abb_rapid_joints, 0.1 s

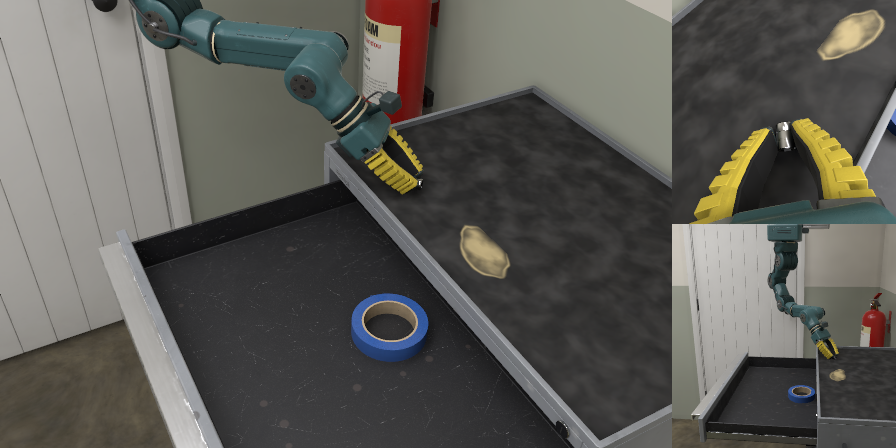R joints 51 -42 67 70 7 -50 170, 255 -377 122, 52 -50 -70, -69 -72 0, 16. Torso joints 438. Base. Camera -286 -1164 812, 35 69 -64, 89 -45 0
MoveAbsJ [51.2,-41.7,67.0,69.8,7.2,-49.6,170.0], vmax, fine, tool0;
g_MoveTo 16.4;
Set_torso [438.3];
Set_base [0.0,0.0,0.0];

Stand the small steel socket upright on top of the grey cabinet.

MoveAbsJ [51.5,-42.3,69.0,71.6,8.5,-52.9,168.2], vmax, fine, tool0;
g_MoveTo 10.3;
